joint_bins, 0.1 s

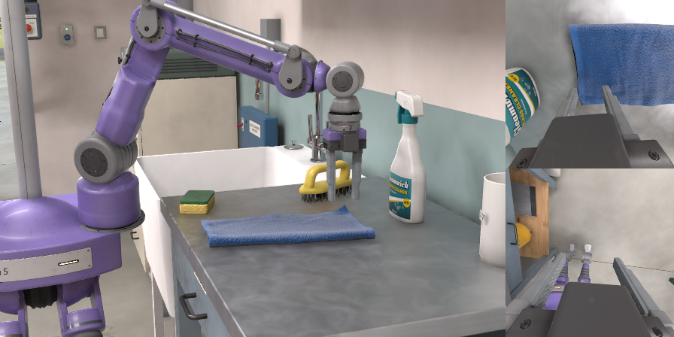R joints -11 -2 79 -2 82 11, 393 -97 1108, 0 0 -100, 0 -100 0, 80. L joints 53 25 105 6 85 -60, 312 612 947, 0 0 -100, -12 -99 0, 40. Torso joints 287. Camera 1512 -8 1324, -92 32 -23, 34 94 -2

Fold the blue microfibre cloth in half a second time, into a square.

128 128 128 128 128 128 255 128 128 128 128 128 128 129 128
